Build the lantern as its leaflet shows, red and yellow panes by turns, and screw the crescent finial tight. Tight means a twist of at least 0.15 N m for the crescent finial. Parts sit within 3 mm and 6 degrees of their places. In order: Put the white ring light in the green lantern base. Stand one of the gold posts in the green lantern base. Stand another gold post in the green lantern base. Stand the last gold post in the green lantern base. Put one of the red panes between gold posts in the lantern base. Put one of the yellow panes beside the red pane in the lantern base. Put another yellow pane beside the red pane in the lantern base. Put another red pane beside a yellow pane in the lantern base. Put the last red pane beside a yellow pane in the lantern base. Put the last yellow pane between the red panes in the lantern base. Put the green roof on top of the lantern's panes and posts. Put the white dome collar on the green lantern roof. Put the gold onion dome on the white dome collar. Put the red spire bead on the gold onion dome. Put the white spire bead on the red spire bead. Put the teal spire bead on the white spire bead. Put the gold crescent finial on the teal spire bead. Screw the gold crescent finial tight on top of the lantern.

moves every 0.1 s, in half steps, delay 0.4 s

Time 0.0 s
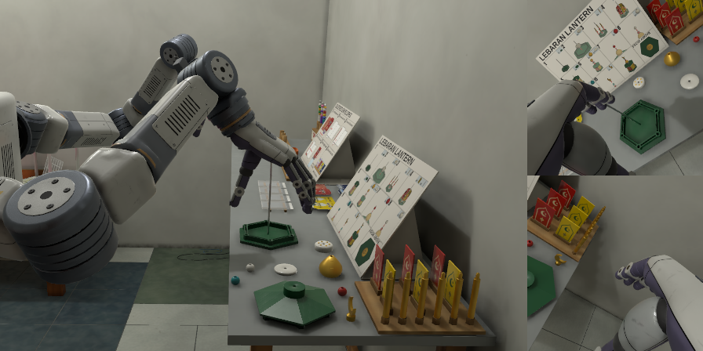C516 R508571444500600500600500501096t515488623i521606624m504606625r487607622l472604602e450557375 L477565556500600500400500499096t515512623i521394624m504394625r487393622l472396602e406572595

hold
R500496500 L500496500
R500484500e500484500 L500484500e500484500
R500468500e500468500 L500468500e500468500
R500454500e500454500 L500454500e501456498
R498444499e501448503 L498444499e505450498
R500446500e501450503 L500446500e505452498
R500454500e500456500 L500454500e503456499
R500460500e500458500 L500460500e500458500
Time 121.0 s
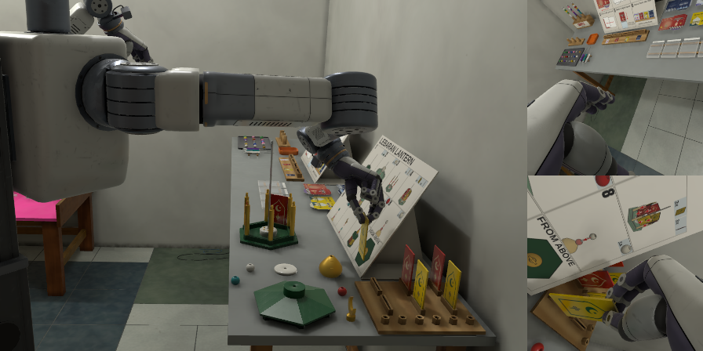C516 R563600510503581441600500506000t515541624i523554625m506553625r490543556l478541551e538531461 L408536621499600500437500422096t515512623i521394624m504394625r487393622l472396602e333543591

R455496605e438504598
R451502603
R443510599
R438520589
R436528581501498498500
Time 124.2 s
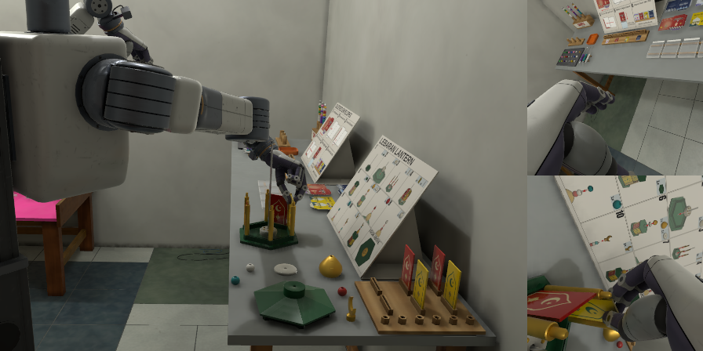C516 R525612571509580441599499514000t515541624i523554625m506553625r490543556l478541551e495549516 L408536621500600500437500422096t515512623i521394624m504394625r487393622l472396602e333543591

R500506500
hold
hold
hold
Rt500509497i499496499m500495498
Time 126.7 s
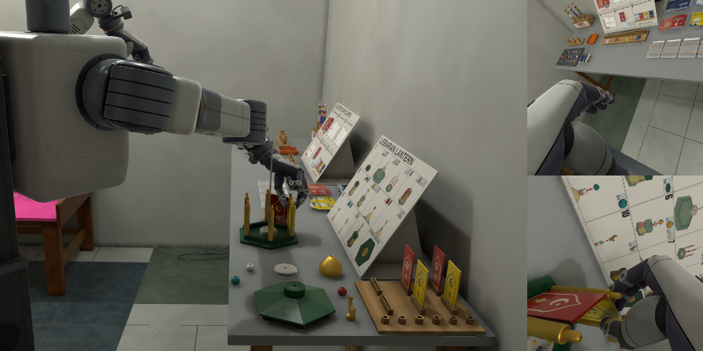C516 R525614571509580441599499514013t515533625i523560625m506561626r490540565l479539559e493551517 L408536621500600500437500422096t515512623i521394624m504394625r487393622l472396602e333543591

R557422458t500498500i500501500m500501500e572448455
R565426442e580450443
R566442431500502500500e577454432
R563464416e576456423 Le500498500
R560484405e570446417 Le500496500
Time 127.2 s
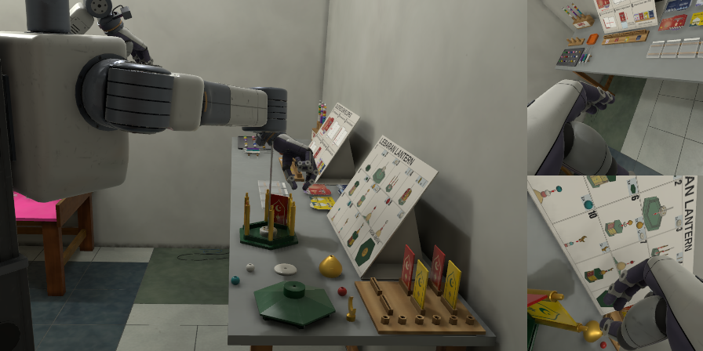C516 R532597567509580441599499513015t515532625i523561625m506562626r490540566l479539560e504543512 L408536621500600500437500422096t515512623i521394624m504394625r487393622l472396602e333543591

R557500399499502502500e562454413
R554504400499504502500e554470413
R555506398
R554506400499502502500
R554504400499502502500
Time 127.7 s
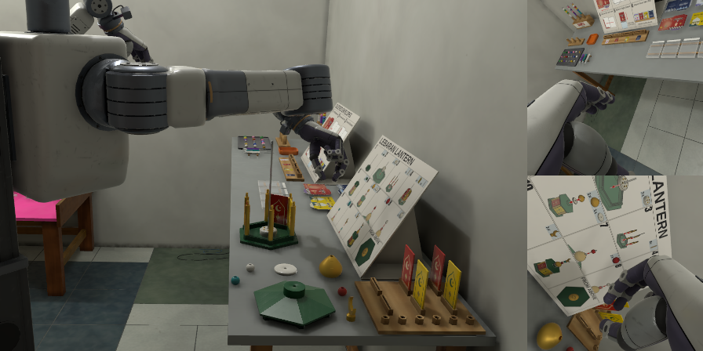C516 R546587549509581441599498512017t515530625i523562626m506562626r490540566l479539560e524530494 L408536621500600500437500422096t515512623i521394624m504394625r487393622l472396602e333543591

R554506400500504500500e530496402
R554512400e522494408
R557518403500502500500
R557528406
R558538409500502500500
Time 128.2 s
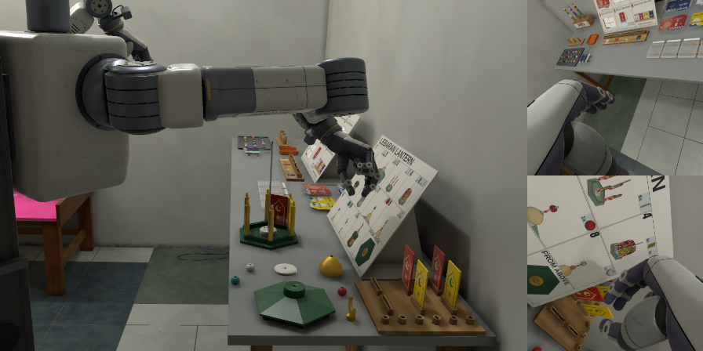C516 R561588521506580441599500510017t515530625i523562626m506562626r490540566l479539560e536526469 L408536621500600500437500422096t515512623i521394624m504394625r487393622l472396602e333543590

R559546411500504500500
R558548413e500516436
R553546422500502500500e498512444
R547544430e497510455
R533542452
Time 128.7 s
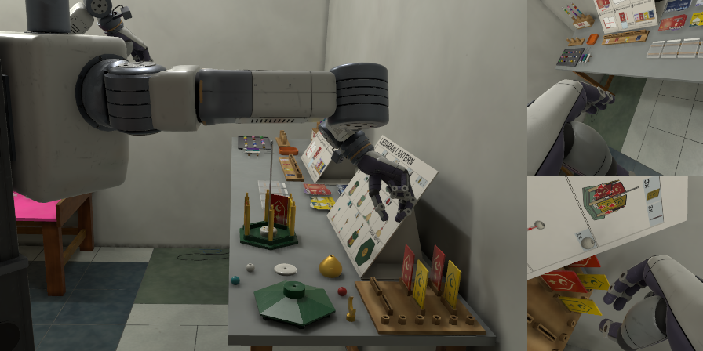C516 R574594499505581441600500508017t515530625i523562626m506562626r490540566l479539560e540527447 L408536621500600500437500422096t515512623i521394624m504394625r487393622l472396602e333543591

R519538474
R506524492
hold
R500500500
hold
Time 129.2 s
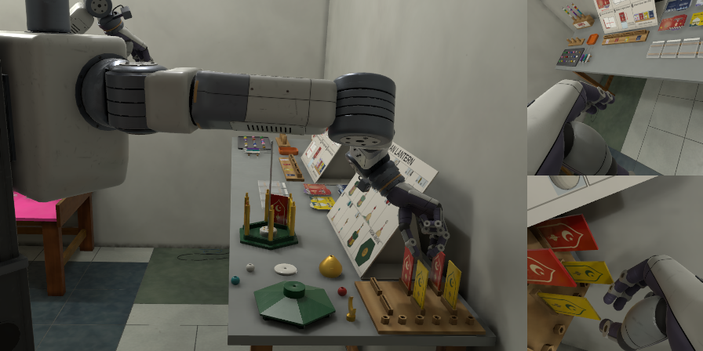C516 R587607480504581441600500506017t515530625i523562626m506562626r490540566l479539560e540531434 L408536620500600500437500422096t515512623i521394624m504394625r487393622l472396602e333543591

R500500500502502501500
R500500500
R500500500500500500500
R500506500t500501500
R499518502
R500526504t500502500i500499500m500499500
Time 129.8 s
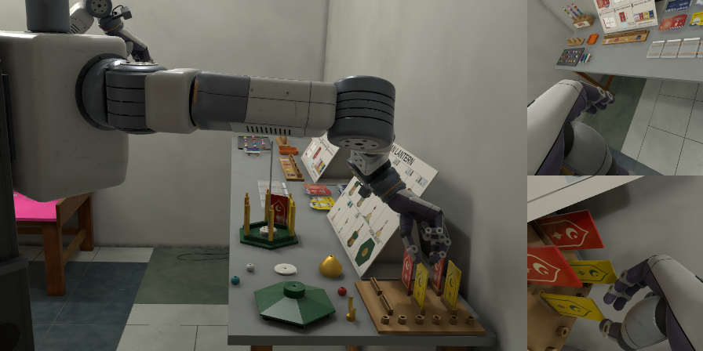C516 R588609479504581441600500506017t515530625i523562626m506562626r490540566l479539560e540532434 L408536621500600500437500422096t515512623i521394624m504394625r487393622l472396602e333543591

R500530504
R499522502
R498512499
hold
hold
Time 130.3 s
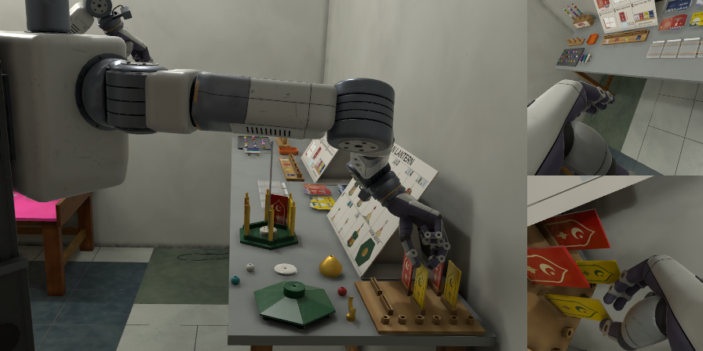C516 R588612479504581441600500506016t515531625i523562626m506562626r490540566l479539560e540533435 L408536621500600500437500422096t515512623i521394624m504394625r487393622l472396602e333543591

Rt500505500i500494500m500494500
hold
Rt500505500i500493500m500494500
Rt500505500i500493500m500494500
Rt500505500m500495500
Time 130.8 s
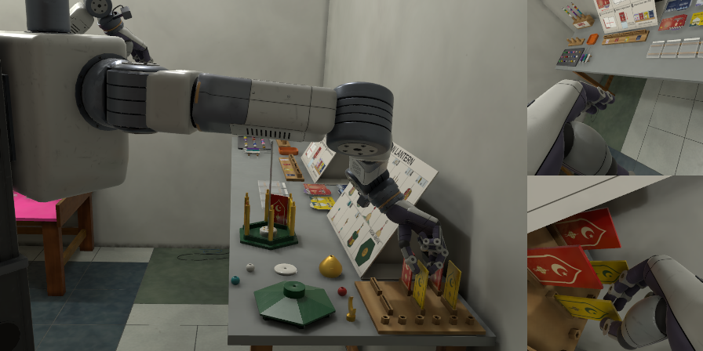C516 R587615479504581441600500506014t515533625i523561626m506561626r490540566l479539560e540534436 L408536621500600500437500422096t515512623i521394624m504394625r487393622l472396602e333543591

Rt500501499i500497499m500498499
Rt501508497i499495498m499497498r500500499l500500499
Rt502515494i498493497m499494496r500500497l500500497
Rt502519493i498491496m499493496l501500497
Rr500500497
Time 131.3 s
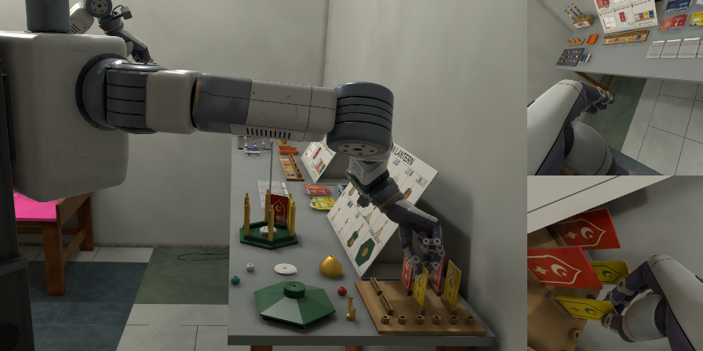C516 R588615480504581441600500506000t515538625i524553626m507553626r490540566l479539560e540534436 L408536621500600500437500422096t515512623i521394624m504394625r487393622l472396602e333543591

Rm500493496r500500497l501501498
Rl501500498
Rr500500497l500500498
Rr500500497l500500498
hold
Rt501513495i498493497m499494497l500500499
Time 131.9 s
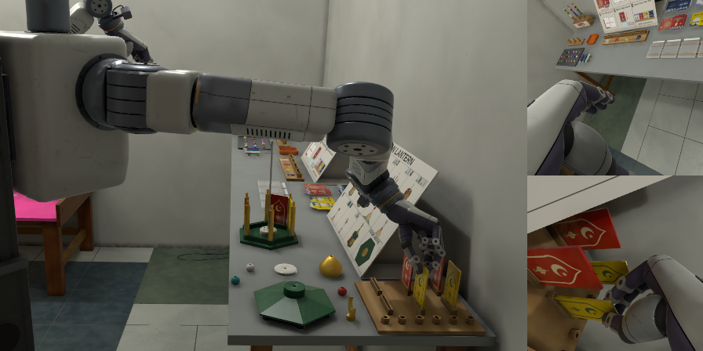C516 R588615479504581441600500506000t515539624i524552626m506553625r490540562l479540556e540534436 L408536621500600500437500422096t515512623i521394624m504394625r487393622l472396602e333543591

Rt500504499i499498499m500498499r500500501
Rt500499500i500501500m500501500l500500501
Rt500497500i500503500m500503500
Rt500495500i500505500m500505500
Rt500491500i500511500m500510500r500500502l500500502
Rt500494500i499508500m500507500l501499503
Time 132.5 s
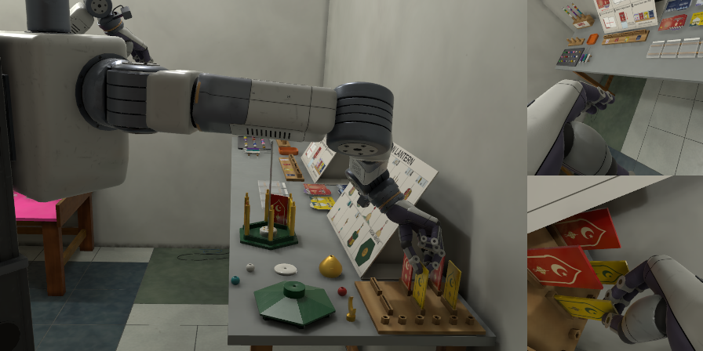C516 R588615479504581441600500506000t515539624i525552626m507553625r491540559l479540553e540534436 L408536621500600500437500422096t515512623i521394624m504394625r487393622l472396602e333543591

Rt500497500m499504500r500500502
Rr500500502l500499502
Rr500500502l500500502
Rr500500502
Rr500500502
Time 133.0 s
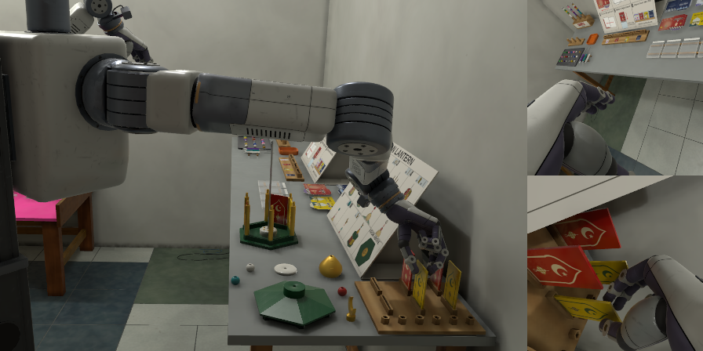C516 R588615480504581441600500506017t515530624i524563626m507562625r491540562l479539556e540534436 L408536621500600500437500422096t515512623i521394624m504394625r487393622l472396602e333543591

Rl500500501
Rr499500502
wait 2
R502484501
R500468500502500501500
R501458498509502500500
R498460495513502500500
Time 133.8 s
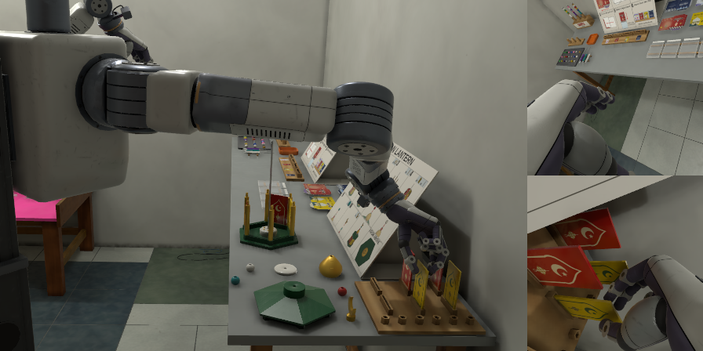C516 R588615480504581441600500506017t515530624i524563626m506563625r490540566l479539559e540534436 L408536621500600500437500422096t515512623i521394624m504394625r487393622l472396602e333543591

R499472493513500500500
R500490496511500501500
R501508498506500501500
R500518500e501500503
Re502498505
